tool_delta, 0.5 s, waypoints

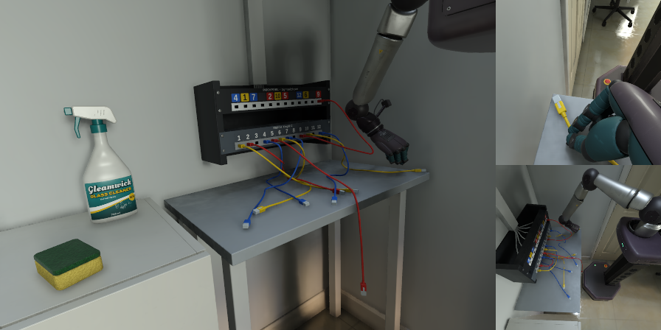R 514 212 895, 40 85 34, 40 17 -90, 0, tips 15 39 125, 17 51 125, 6 44 72, -10 41 63, -21 39 58. Base. Camera 1031, -2 20 98, 100 8 0

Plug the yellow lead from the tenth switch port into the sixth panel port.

R504513501485507509500t500506498i500497499m500500498r500500498l500500499
